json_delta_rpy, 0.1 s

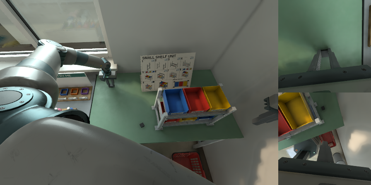R 505 -361 348, 0 1 -100, 0 -100 -1, 0. L 543 519 14, 0 0 -100, -46 89 0, 27. Base. Head 27 58. Camera 117 31 869, 47 24 -85, 45 -89 0

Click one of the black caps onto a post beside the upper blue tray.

{"left": {"position": {"x": -0.4, "y": 0.9, "z": 3.9}, "grip": 0.13}}
